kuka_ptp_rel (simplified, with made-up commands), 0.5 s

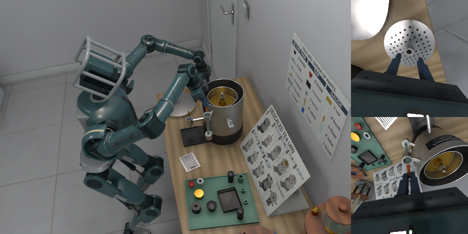R joints 126 14 -100 82 -74 86 -115, 508 -17 344, 35 0 -94, -2 100 0, 7. L joints 100 65 -117 81 100 -63 -17, 511 436 56, 15 -8 -98, 50 87 1, 44. Torso joints 333. Base. Camera 518 -1146 1432, -10 69 -71, 99 2 -11

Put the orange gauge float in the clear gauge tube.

R: PTP_REL {A1 -1.05, A2 0.68, A3 -0.50, A4 1.53, A5 -0.89, A6 -1.50, A7 1.14}
R: GRIP(0.0)
L: PTP_REL {A1 0.05, A2 0.00, A3 0.00, A4 0.02, A5 -0.01, A6 -0.05, A7 0.02}
